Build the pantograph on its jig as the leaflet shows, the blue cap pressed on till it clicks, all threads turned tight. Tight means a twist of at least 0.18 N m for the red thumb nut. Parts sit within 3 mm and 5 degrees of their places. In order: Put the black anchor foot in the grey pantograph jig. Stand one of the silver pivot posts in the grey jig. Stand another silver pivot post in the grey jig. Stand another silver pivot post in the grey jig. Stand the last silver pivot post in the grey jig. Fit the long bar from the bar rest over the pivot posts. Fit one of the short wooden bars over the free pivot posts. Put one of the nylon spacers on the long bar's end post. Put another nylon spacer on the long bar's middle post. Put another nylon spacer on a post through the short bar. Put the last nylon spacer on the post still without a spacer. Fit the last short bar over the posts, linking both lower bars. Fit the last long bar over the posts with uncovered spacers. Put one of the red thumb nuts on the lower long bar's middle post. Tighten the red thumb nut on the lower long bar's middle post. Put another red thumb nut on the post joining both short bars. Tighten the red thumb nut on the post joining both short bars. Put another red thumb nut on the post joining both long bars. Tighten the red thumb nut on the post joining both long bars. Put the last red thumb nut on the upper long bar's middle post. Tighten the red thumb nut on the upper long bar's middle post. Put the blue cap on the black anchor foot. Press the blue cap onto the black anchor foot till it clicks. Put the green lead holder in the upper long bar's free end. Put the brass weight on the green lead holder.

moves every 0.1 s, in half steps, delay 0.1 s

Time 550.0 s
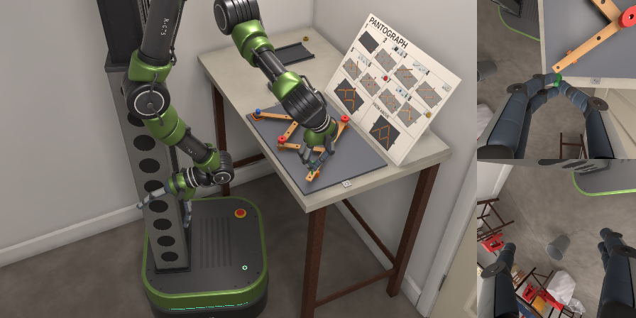C543 R430786497449584485585552500126t500425646i512574647m488574647e435672493 L538740500491600503594508533000t500509645i512492647m488498645e488662566

hold
L498498502
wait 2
L494502506
L493506512498500498500
L493510514
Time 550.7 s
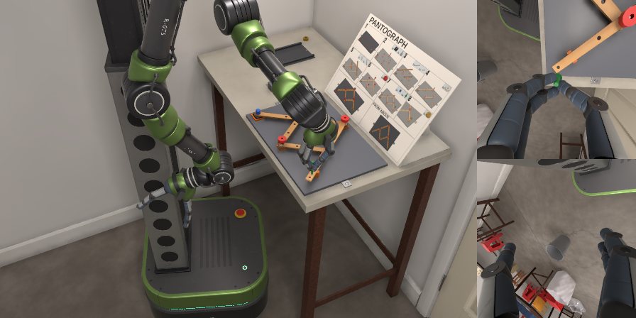C543 R430786497449585485585552500126t500425646i512574647m488574647e435672493 L538740500491600503594508533000t500509645i512492647m488498645e488662566

L495512512
L496510506
L498510502
L498510500
L498512500
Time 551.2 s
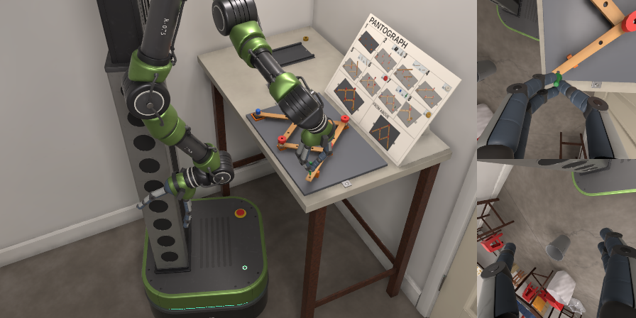C543 R430786497449585485585552500126t500425646i512574647m488574647e435672493 L537743502492600502594507533000t500509645i512492647m488498645e486664569

L498514502
L500516502
L500518502
L500518502
L498518502
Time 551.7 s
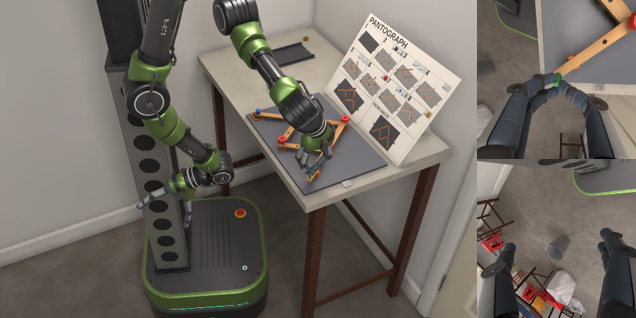C543 R430786497449585485585552500126t500425646i512574647m488574647e435672493 L537746501492600502594507533000t500509645i512492647m488498645e487663567

L498516502
L498512502
hold
hold
hold
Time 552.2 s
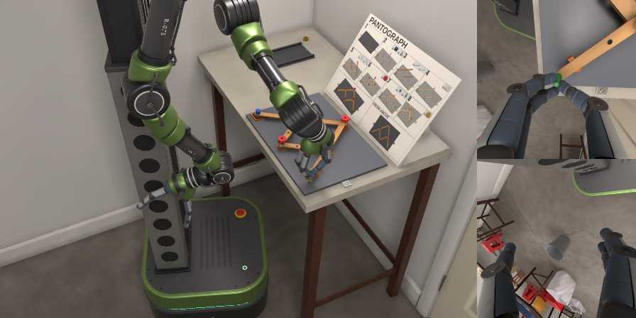C543 R430786497449585485585552500126t500425646i512574647m488574647e435672493 L537750501492600502594507533000t500509645i512492647m488498645e488662566

Lt500497499i500505498
Lt500499500i500502500
Lt500501500i500499500m500499500
Lt500502500i500498500m500497500
Lt500504500i500496500m500496500
Lt500505500i500495500m500495501
Lt500508500i500492499m500489501
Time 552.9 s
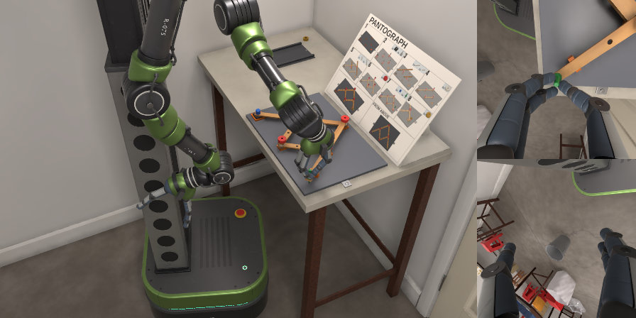C543 R430786497449585485585552500126t500425646i512574647m488574647e435672493 L537750501492600502594507533004t500513646i512488648m488494645e488662566

Lt500505500i500494499m500489501
hold
Li500499500
L500496502
L500490502
